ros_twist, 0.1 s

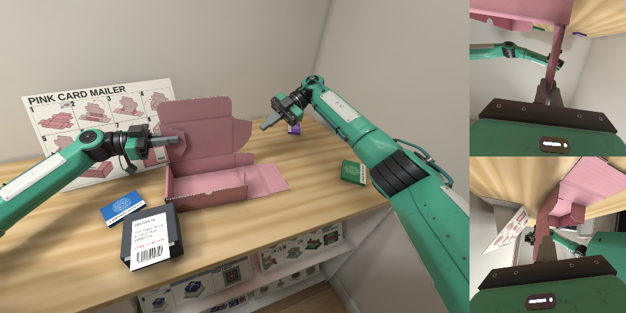R 703 -55 151, -46 77 -45, -73 -61 -29, 0. L 593 213 168, 28 -96 -2, 96 28 4, 8. Base. Camera 139 6 489, 76 5 -64, 7 -100 0

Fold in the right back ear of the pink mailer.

right_twist: {linear: {x: 0.021, y: -0.026, z: -0.062}, angular: {x: 0.16, y: -0.65, z: 0.29}}
right_gripper: {position: 0.000}
left_twist: {linear: {x: 0.000, y: 0.000, z: 0.000}, angular: {x: 0.00, y: 0.00, z: 0.00}}
left_gripper: {position: 0.000}
cmd_vel: {linear: {x: 0.000, y: 0.000}, angular: {z: 0.00}}
